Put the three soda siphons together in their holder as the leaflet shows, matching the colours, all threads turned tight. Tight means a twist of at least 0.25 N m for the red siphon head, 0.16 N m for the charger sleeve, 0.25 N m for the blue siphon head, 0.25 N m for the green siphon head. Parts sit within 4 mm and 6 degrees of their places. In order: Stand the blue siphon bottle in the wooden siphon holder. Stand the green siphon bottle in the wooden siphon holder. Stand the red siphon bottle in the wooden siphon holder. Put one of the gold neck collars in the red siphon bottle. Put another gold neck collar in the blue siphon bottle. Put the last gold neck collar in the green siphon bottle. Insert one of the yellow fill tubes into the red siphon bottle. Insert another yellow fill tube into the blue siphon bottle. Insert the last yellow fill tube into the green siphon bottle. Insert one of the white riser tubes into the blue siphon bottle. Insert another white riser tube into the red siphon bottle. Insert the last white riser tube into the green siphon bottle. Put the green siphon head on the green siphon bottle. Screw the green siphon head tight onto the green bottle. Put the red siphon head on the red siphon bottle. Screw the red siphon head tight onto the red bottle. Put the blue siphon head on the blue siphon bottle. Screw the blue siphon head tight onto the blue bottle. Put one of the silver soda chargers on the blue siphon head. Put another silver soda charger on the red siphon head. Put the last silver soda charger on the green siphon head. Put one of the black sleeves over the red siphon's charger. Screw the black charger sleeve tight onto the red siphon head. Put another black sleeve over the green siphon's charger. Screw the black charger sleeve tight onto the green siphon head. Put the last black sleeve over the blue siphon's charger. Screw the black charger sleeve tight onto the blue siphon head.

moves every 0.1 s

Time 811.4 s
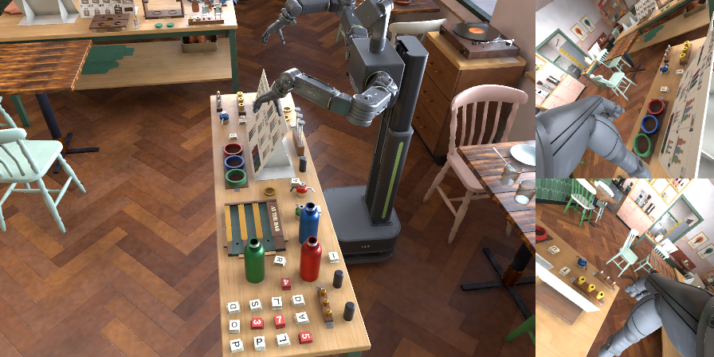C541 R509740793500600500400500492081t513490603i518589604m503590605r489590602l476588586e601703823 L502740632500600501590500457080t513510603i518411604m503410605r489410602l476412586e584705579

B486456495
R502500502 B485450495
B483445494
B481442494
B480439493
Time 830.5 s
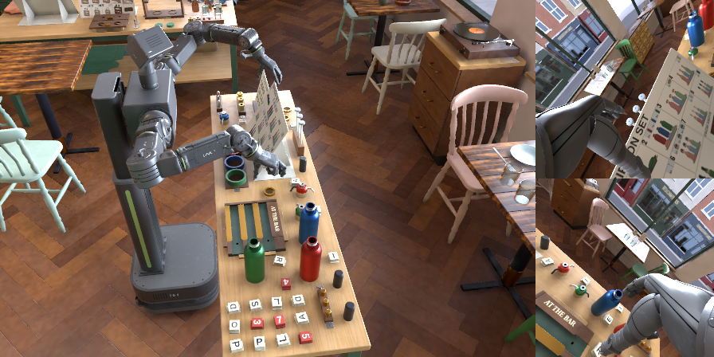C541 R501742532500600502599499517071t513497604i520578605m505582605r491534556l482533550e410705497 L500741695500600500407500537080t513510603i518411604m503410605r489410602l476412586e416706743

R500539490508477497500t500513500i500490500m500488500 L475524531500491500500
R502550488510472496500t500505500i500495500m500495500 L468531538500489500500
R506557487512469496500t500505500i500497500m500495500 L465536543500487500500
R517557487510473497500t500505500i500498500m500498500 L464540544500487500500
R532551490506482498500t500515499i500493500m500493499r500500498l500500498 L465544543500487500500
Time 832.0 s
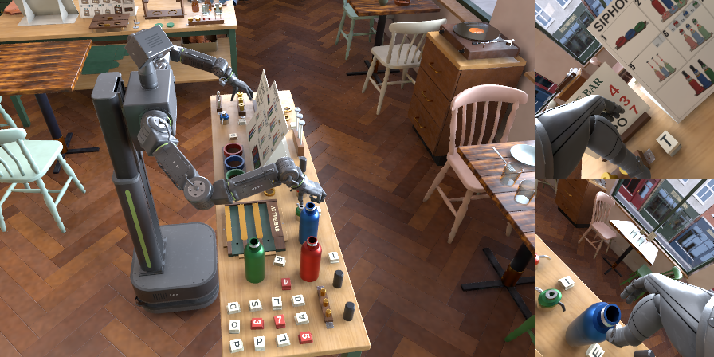C541 R538771530499600501597500523050t513508604i520571605m505570605r492534556l482533550e444744512 L465793740500600499400500492080t513510603i518411604m503410605r489410602l476412586e370731750

R500499499499501499500 L484525517
L491514510501497501500
hold
hold
L498500500500500500500
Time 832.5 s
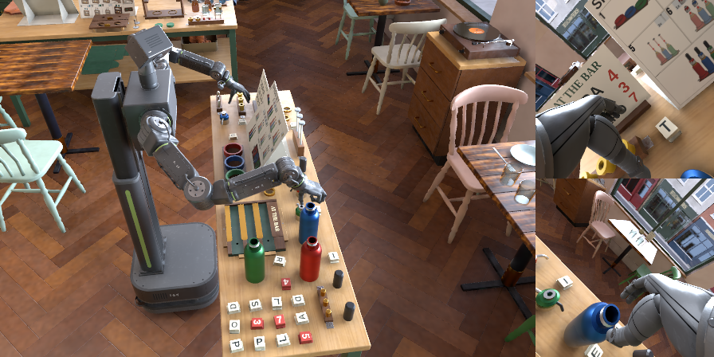C541 R538771530500600500597500522050t513508604i520571605m505570605r492534556l482533550e445744512 L462798744500600500401500488080t513510603i518411604m503410605r489410602l476412586e368731750

hold
hold
hold
R500508501
R500516502
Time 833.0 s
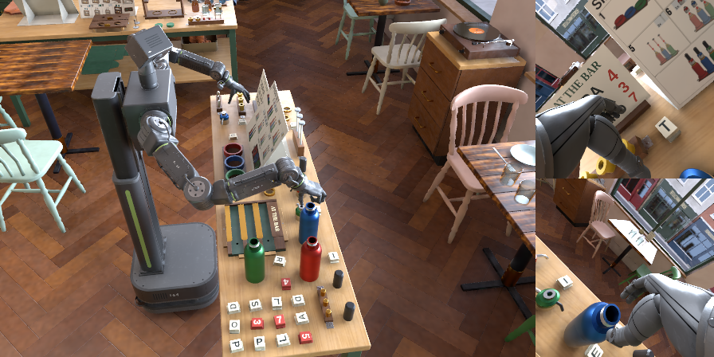C541 R538772530500600500597500522050t513508604i520571605m505570605r492534556l482533550e444744512 L462798744500600500401500488080t513510603i518411604m503410605r489410602l476412586e368731750

R500522502
R500523501
R499520500
R499515500
R499509500
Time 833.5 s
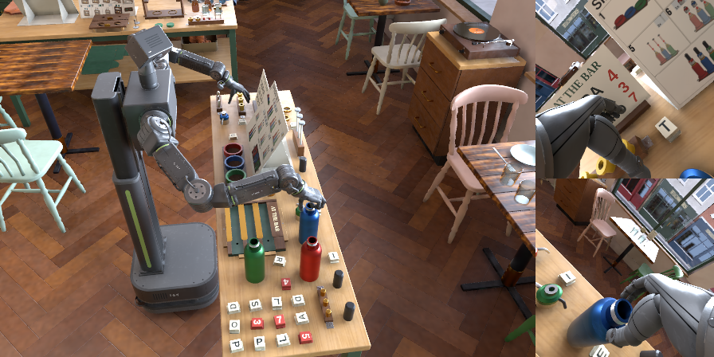C541 R539780530500600500597500522050t513508604i520571605m505570605r492534556l482533550e444747512 L462798744500600500401500488080t513510603i518411604m503410605r489410602l476412586e368731750

hold
hold
Rt500504500i500497500m500498500
Rt500506500i500495500m500495500
Rt500506500i500495500
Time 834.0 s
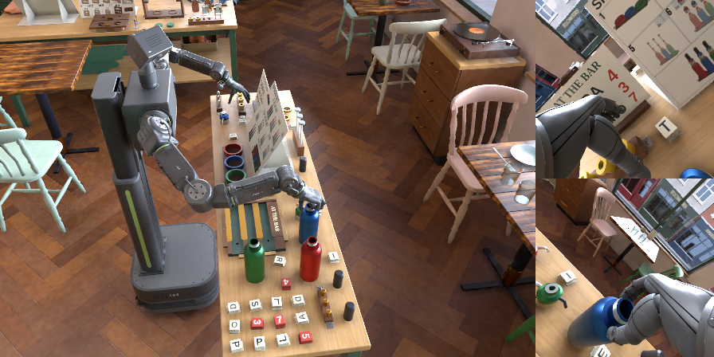C541 R539781531500600500597500522043t513512604i520567605m505567605r492534556l482533550e444748513 L462798744500600500401500488080t513510603i518411604m503410605r489410602l476412586e368731750

Rt500505500i500495500m500495500
Rt500504500i500495500m500495500
Rt500504500i500495500m500495500
Rt500503500i500495500m500496500
Rt500504500i500495500m500496500
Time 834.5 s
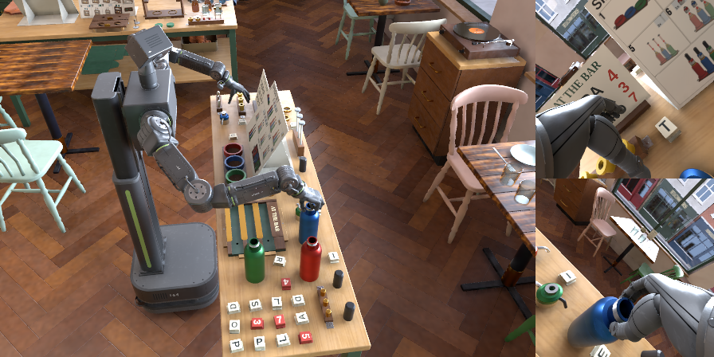C541 R539781531500600500597500522030t513517604i520560605m505560605r492534556l482533550e444748513 L462798744500600500401500488080t513510603i518411604m503410605r489410602l476412586e368731750

Rt500504500i500495500m500496500
Rt500499500i500499500m500496500
Rt500503499i500497499m500499499
Rt501513497i499493498m500496498r500500498l500500498
Rt502521494i499490497m500493497l501500498
Rr500500497l501500498
R499497500i499489497m499492498l501500498
R499488500r500500498
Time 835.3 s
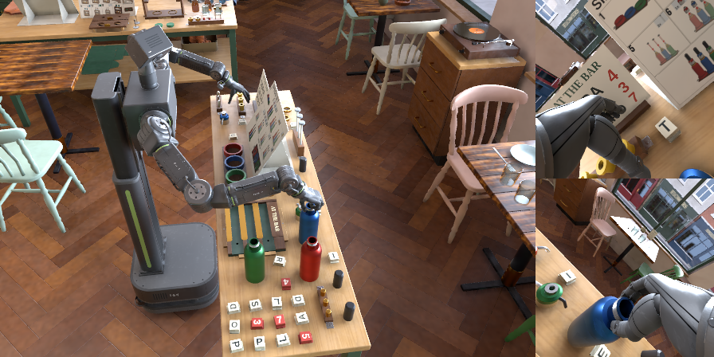C541 R539781530500600500598500522025t513520604i521558605m505557605r492534553l483533547e444748513 L462798744500600500401500488080t513510603i518411604m503410605r489410602l476412586e368731750

R498476501t502519495i498488497m500492497r500500498l500500498
R495462505500498499500t502521494i498487497m500491497r500500498l500500498
R490453512500496499500r500500498e503483496
R481453525500492500500m500492497r500500498l500501498e498482493
R471459538500488500500r500500498e494482490
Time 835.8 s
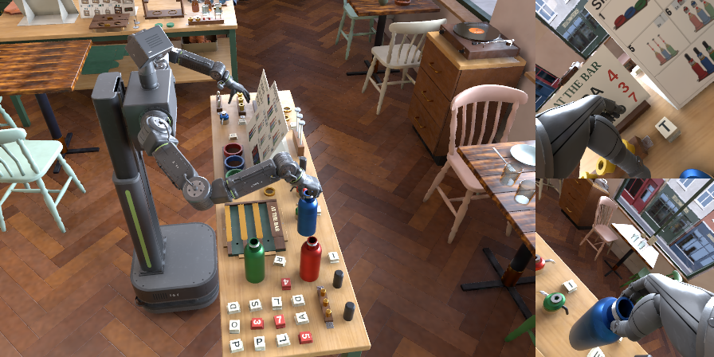C541 R536767535501600500596499527025t513520604i521558606m505557605r492534549l482534545e444743511 L462798744500600500401500488080t513510603i518411604m503410605r489410602l476412586e368731749

R464467548500484500500e491481488
R460473554500482500500e492482490
R458478557500481501500r500501499l500501499e495484493
R457482558500481501500e498486496
R457486559501481501500e500490498
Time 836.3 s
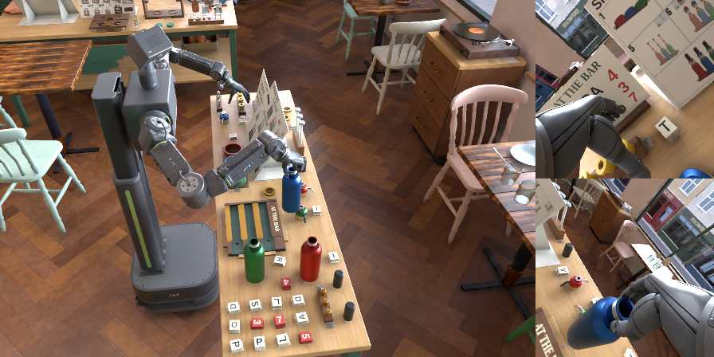C541 R521757556501600499587500549025t513520604i521558606m505557605r492534548l482535543e440736507 L462798744500600500401500488080t513510603i518411604m503410605r489410602l476412586e368731750

R457488559501481501500e503494501
R456489560501480501500r500501499e506493503
R456489560501480501500e510492506
R456490560501480501500e513489508
R457490560501480501500e516490510
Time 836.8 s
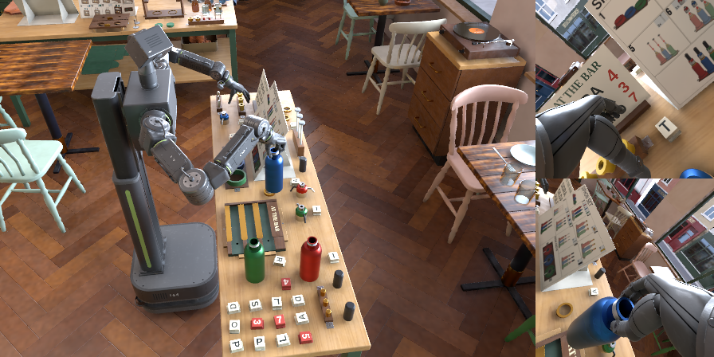C541 R505753580501600499572500570025t513520604i521558606m505557605r492535547l482535543e443733508 L462798744500600500401500488080t513510603i518411604m503410605r489410602l476412586e368731750

R456490560500480501500e520488514
R456491560500480500500e524491519
R456494559500481500500e525489521 Le502497501
R456498559501481500500e526490524
R457503559501481501500e528494528
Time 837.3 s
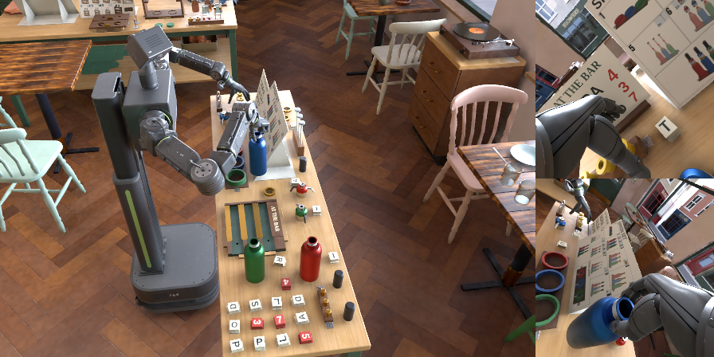C541 R489752603501600499551500586025t513520604i521558606m505557605r492535547l482535543e451729515 L462798744500600500401500488080t513510603i518411604m503410605r489410602l476412586e368731750

R457509559501480501500e530501534
R458515558501481501500e530506538
R458519557501481500500e529510541
R458522556500481500500e528512544
R458524555501481500500e526514548
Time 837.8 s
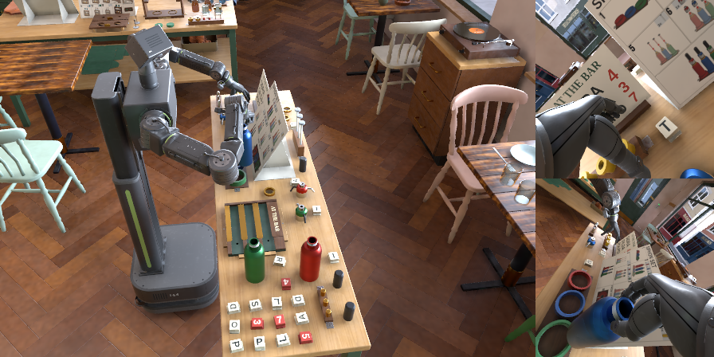C541 R473758626501600499527501596025t513520604i521558606m505557605r492535547l482535543e463731529 L462798744500600500401500488080t513510603i518411604m503410605r489410602l476412586e368730750

R460525553501482500500
R464527548501484500500
R472526536501488500500
R481524524501492500500
R489516512
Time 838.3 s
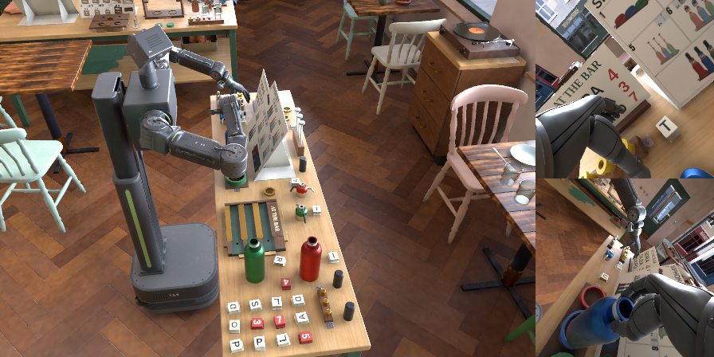C541 R462769642501600500510500600025t513520604i521558606m505557605r492535547l482535543e470737545 L462798744500600500401500488080t513510603i518411604m503410605r489410602l476412586e368731750

hold
hold
R498500500
hold
hold
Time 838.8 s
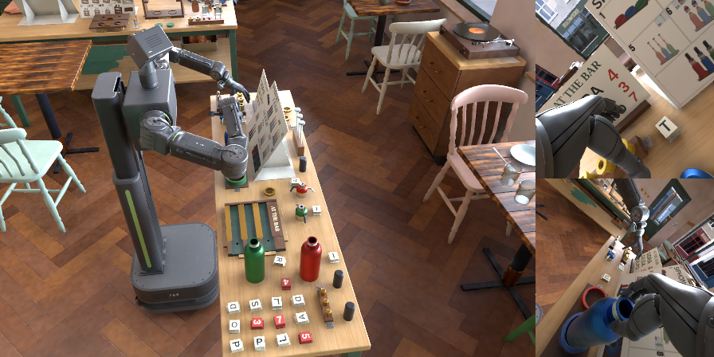C541 R461771643501600500509500600025t513520604i521558606m505557605r492535547l482535543e470739547 L462798744500600500401500488080t513510603i518411604m503410605r489410602l476412586e368731750

hold
Rt503521494i497486496r499501500
R500498498
hold
hold
R499498498
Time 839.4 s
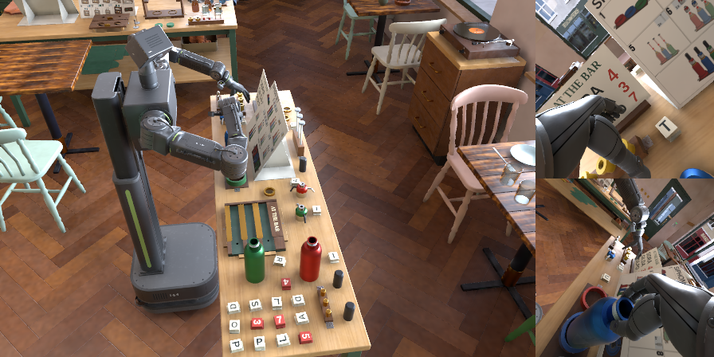C541 R461771643501600500509500600025t514520604i519558606m505557605r491536547l482535543e470739546 L462798744500600500401500488080t513510603i518411604m503410605r489410602l476412586e368731750

hold
hold
R500500499500500502500
R501500500501500503500
R501500500
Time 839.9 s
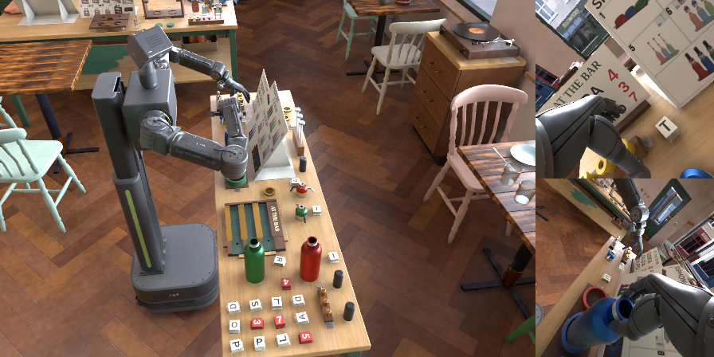C541 R461771643499600500509500600025t514520604i519558606m505557605r491536547l482535543e470739546 L462798744500600500401500488080t513510603i518411604m503410605r489410602l476412586e368731750

hold
R499501499
R499503499
R499506499
R499508499
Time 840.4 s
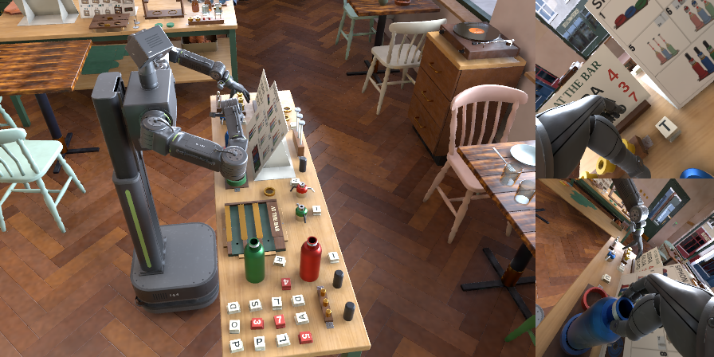C541 R462772643498600501509499600025t514520604i519558606m505557605r491536547l482535543e470740546 L462798744500600500401500488080t513510603i518411604m503410605r489410602l476412586e368731750

R499513499
R499516498t501521493i499487496
R499516498
R499513499
R499508499
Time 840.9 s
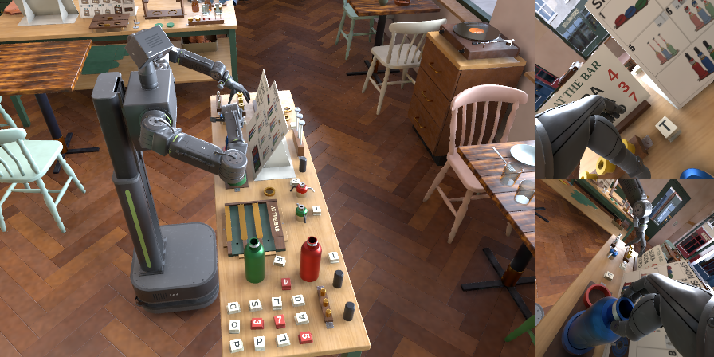C541 R462778643498600501509499600025t513520604i520558606m505557605r491536547l482535543e469744545 L462798744500600500401500488080t513510603i518411604m503410605r489410602l476412586e368731750

R499504499
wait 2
R499500499t502516496i498490497m500494498
Rt500505499i499497499m500498499
R499500499t500499500i500501500m500501500
Rt500499500i500501500m500501500
Rt500499500i500502500m500502500
Rt500498500i500502500m500502500
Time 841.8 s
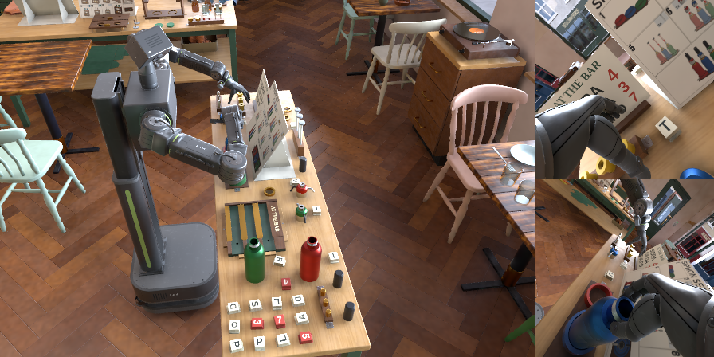C541 R462780643498600501509499600029t513518604i520561606m505559605r491536547l482535543e468744545 L462798744500600500401500488080t513510603i518411604m503410605r489410602l476412586e368731750

Rt500495500i500505500m500506500r500499501l500500501
Rt500490500i500510500m500511500r500499504l500499503
Rr500499503l500499502
Rr500499505l501498503
Rt500498500r500499504l500499502
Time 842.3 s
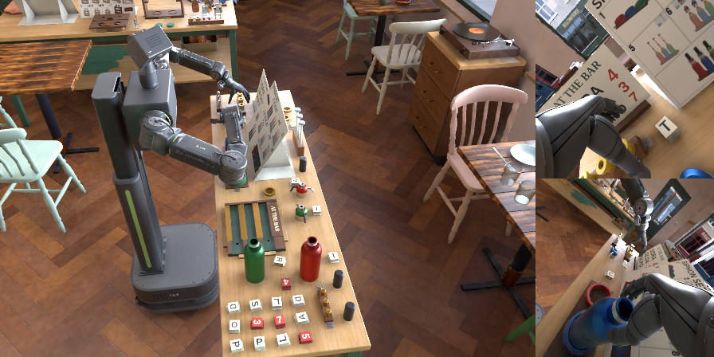C541 R462780643498600501509499600050t512508604i520570606m505570605r491534552l482533547e468744545 L462798744500600500401500488080t513510603i518411604m503410605r489410602l476412586e368731750

Rr500499504l500500502
R499497499r500500502l500500501
R499488499l501500502
R499477497r500500501
R501467489500502500500
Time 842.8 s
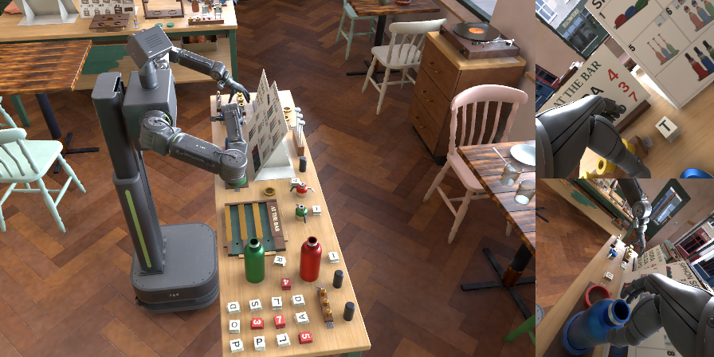C541 R462776643498600501509499600050t512508604i520571606m505570605r491534555l482533549e469743546 L462798744500600500401500488080t513510603i518411604m503410605r489410602l476412586e368731750

R503463478500504500500l500500501
R506471461500507500500
R508483445500510500500e477484448
R510493434500512500500
R511498429499514500500
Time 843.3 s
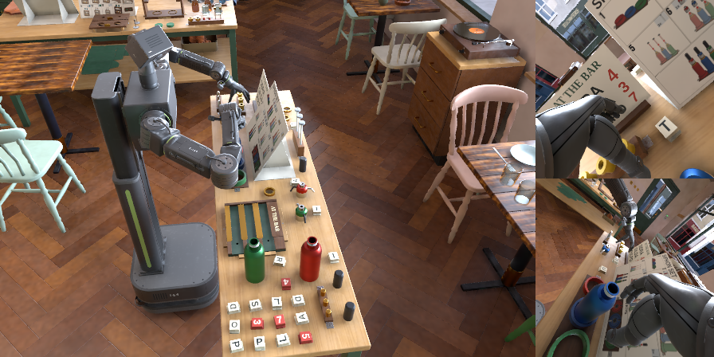C541 R465767625498600502521499598050t512508604i520571606m505570605r491534556l482533550e463736531 L462798744500600500401500488080t513510603i518411604m503410605r489410602l476412586e368731750

R512500427499514500500
R512500427499514500500
R512500427499514500500
R511501427499514500500
R511501427499514500500
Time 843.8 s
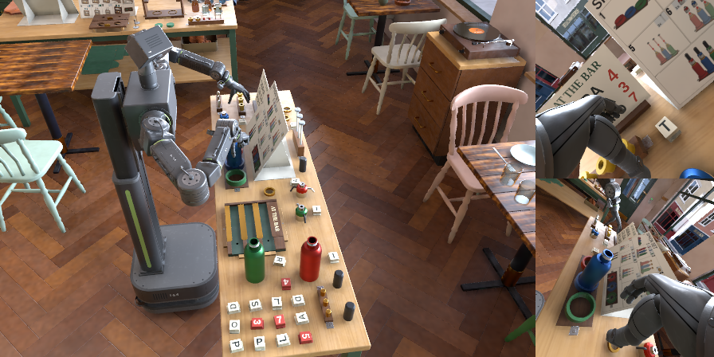C541 R470767597499600501539499592050t512508604i520571606m505570605r491534556l482533550e441732506 L462798744500600500401500488080t513510603i518411604m503410605r489410602l476412586e368731750

R512501426499514500500
R512501426499514500500
R512500427499514500500
R511500427499514500500
R512500427499514500500
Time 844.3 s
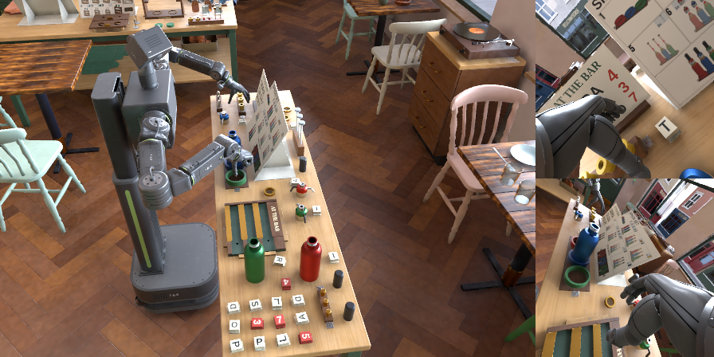C541 R474767569499600501556499583050t512508604i520571606m505570605r491534556l482533550e414725495 L462798744500600500401500488080t513510603i518411604m503410605r489410602l476412586e368731750

R512500427499514500500
R512500428499514499500
R511500428499514499500e466492499
R511500427499514499500e470493500
R511500427499514500500e476497500
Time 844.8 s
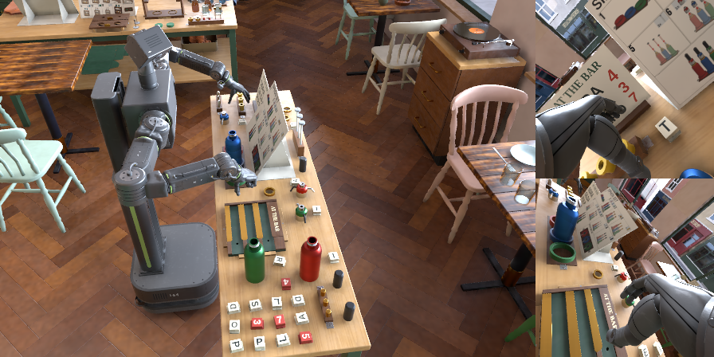C541 R479768540500600501570499571050t512508604i520571606m505570605r491534556l482533550e397719494 L462798744500600500401500488080t513510603i518411604m503410605r489410602l476412586e368730750

R511501427499514500500
R511501428499514500500
R511500428499514500500
R512500428499514500500
R512500429499514500500
